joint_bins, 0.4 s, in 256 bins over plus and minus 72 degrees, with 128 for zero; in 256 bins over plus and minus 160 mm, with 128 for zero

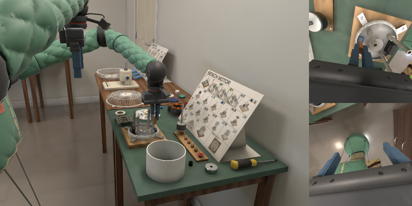R joints 127 54 -86 132 -51 100 -98, 454 -183 369, 0 0 -100, 0 -100 0, 110. L joints 108 30 -108 104 103 -78 -15, 744 28 94, 0 0 -100, -100 -8 0, 9. Torso joints 515. Camera 511 -948 540, 21 91 -35, 98 -22 3

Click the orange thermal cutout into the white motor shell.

128 128 128 128 128 128 128 255 126 128 127 128 126 129 128 0 128
